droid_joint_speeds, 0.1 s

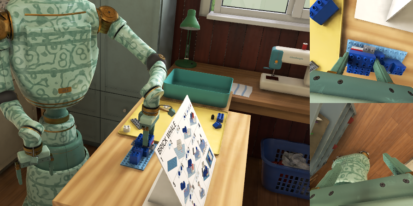R joints 3 -1 -6 95 36 -114 43, 358 -203 713, 0 0 -100, 0 -100 0, 110. L joints 56 33 -62 82 93 -108 114, 508 221 856, 0 -1 -100, 63 -78 0, 62. Torso joints 368. Base. Camera 1485 -445 1579, -74 52 -43, 55 84 7

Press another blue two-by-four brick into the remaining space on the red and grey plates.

[0.00, 0.00, 0.00, 0.00, 0.00, 0.00, 0.00, 0.00, -0.01, 0.01, 0.00, -0.01, -0.01, 0.02, -0.02, 0.52, 0.000, 0.000, 0.000, 0.00]
